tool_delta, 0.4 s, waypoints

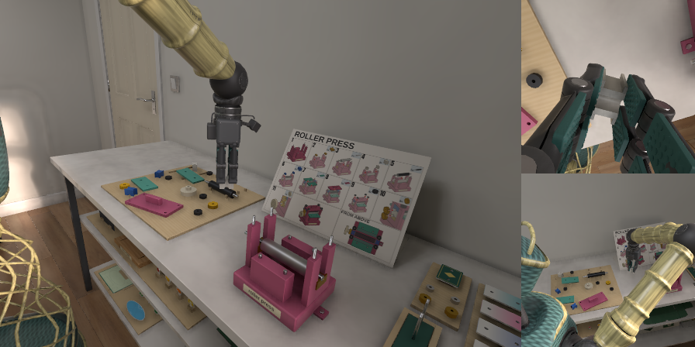R -70 254 660, 0 100 0, 18 0 -98, 21. Base. Camera 442, 2 35 94, 100 -7 0

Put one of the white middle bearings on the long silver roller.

R551606481500501445488 B500500500
